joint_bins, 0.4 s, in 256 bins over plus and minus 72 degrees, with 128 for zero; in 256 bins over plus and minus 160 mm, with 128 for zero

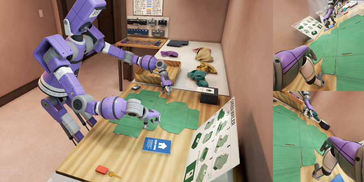R joints 68 20 -10 64 60 -75 -56, 637 -183 34, 10 14 -99, 56 81 17, 30, tips 16 16 107, 16 78 108, 6 44 74, -10 40 66. L joints 77 36 -45 65 88 -57 -50, 634 187 34, 10 -14 -98, -57 80 -17, 30, tips 16 -16 107, 16 -78 108, 6 -44 74, -10 -40 66. Torso joints 413. Base. Camera 843 -1032 701, -29 84 -46, 94 33 -1

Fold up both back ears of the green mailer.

126 126 128 121 128 134 121 80 128 128 128 128 128 128 128 128 128 128 128 128 125 124 129 121 129 131 121 82 128 128 128 128 128 128 128 128 128 128 128 128 128 128 128 128
